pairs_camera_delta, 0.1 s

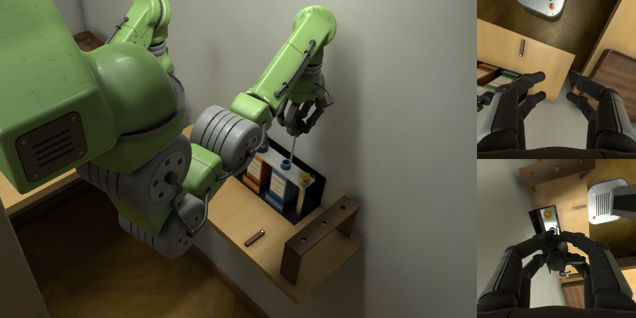R 134 -77 1187, -5 71 70, -84 34 -42, 9, tips 20 -11 145, 18 14 145, -18 13 145, -18 -12 146. L -211 -157 1362, -4 70 71, -88 -37 31, 36, tips 19 26 146, 18 -25 147, -18 -25 147, -18 25 146. Base. Camera 1089, 5 -71 -71

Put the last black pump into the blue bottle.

R: position x=-3 y=-17 z=+19 rotation rx=+0.9 ry=-5.4 rz=-6.1 grip=-9 thumb thumb_x=-2 thumb_y=+22 thumb_z=-11 index index_x=+0 index_y=-32 index_z=-18 middle middle_x=+0 middle_y=-32 middle_z=-18 ring ring_x=+0 ring_y=+32 ring_z=-18 | L: position x=+0 y=+0 z=+0 grip=+1 thumb thumb_x=+0 thumb_y=+1 thumb_z=+0 index index_x=+0 index_y=-1 index_z=+1 middle middle_x=+0 middle_y=+0 middle_z=+0 ring ring_x=+0 ring_y=+0 ring_z=+1 | base forward=+0 left=+0 turn_left=+0.0
